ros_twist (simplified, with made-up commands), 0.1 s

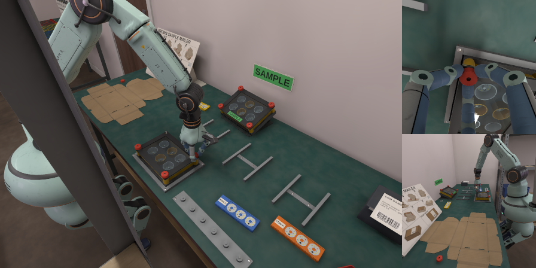R 297 -353 68, 0 0 -100, -95 30 0, 20, tips 0 -17 147, 15 9 146, -17 8 146. Base. Camera -68 -844 694, 48 59 -65, 75 -66 -4

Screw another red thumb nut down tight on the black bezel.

twist: {linear: {x: 0.007, y: 0.003, z: 0.000}, angular: {x: 0.00, y: -0.01, z: -1.40}}
gripper: {position: 0.007}
thumb: {thumb_x: 0.000, thumb_y: -0.050, thumb_z: 0.020}
index: {index_x: 0.050, index_y: 0.020, index_z: 0.020}
middle: {middle_x: -0.051, middle_y: 0.022, middle_z: 0.020}
cmd_vel: {linear: {x: 0.000, y: 0.000}, angular: {z: 0.00}}
